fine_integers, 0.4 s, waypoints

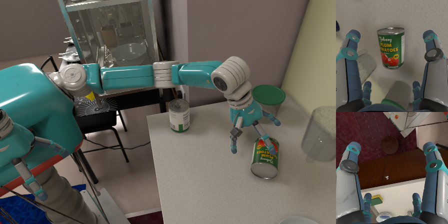R 351 50 1149, 0 0 -100, 0 100 0, 126, tips 0 -73 123, 72 0 123, 0 72 123, -72 0 123. L 583 556 1040, 38 21 -90, -31 -89 -33, 126, tips 0 72 124, 73 0 123, 0 -73 123, -73 0 123. Camera 760 120 1533, -59 45 -67, 66 75 -8
35083,4981,114853,0,31416,7,12610,0,-7254,12323,7236,0,12329,0,7236,12329,-7236,0,12329,58340,55570,104043,-27635,5416,-4862,12610,0,7234,12352,7303,0,12295,0,-7311,12317,-7293,0,12320

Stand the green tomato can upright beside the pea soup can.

35119,4982,114834,0,31416,7,12610,0,-7253,12323,7235,0,12329,0,7235,12329,-7235,0,12329,60224,57832,100884,-28374,4399,-2344,12610,0,7233,12354,7357,0,12288,0,-7334,12261,-7343,0,12305
